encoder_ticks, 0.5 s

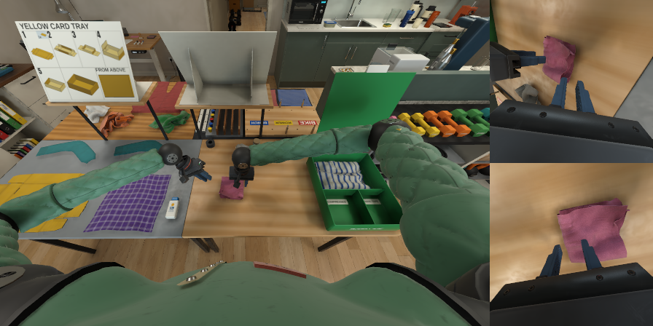R joints 71 29 -105 116 63 -74 92, 555 23 49, 0 5 -100, 0 100 5, 38. L joints 32 59 -57 124 76 -62 51, 556 183 100, 0 -54 -84, 0 84 -54, 18. Torso joints 832. Base. Head 0 52. Camera 138 3 763, 61 0 -79, 0 -100 0
2853,2378,859,3366,2767,1208,3100,38,2410,2723,1401,3458,2917,1345,2629,18,832,0,0,2048,2049,2639

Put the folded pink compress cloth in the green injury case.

2853,2381,858,3368,2766,1209,3100,38,2410,2723,1401,3458,2917,1345,2629,18,832,0,0,2048,2048,2638
